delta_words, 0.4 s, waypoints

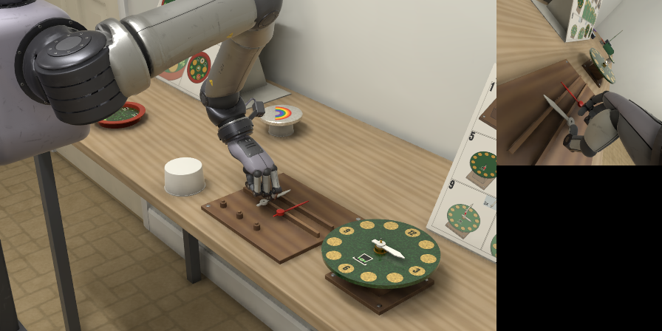R -2 717 1233, 1 100 -1, 60 -2 -80, 11, tips 15 22 91, 14 56 92, 6 36 62, -8 34 55. Base. Camera 747, -2 47 88, 100 4 0

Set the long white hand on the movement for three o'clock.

R right 2 down 18 near 2 ccw 3 close 1t499500500i499500500m500500500r500500500 B500500500
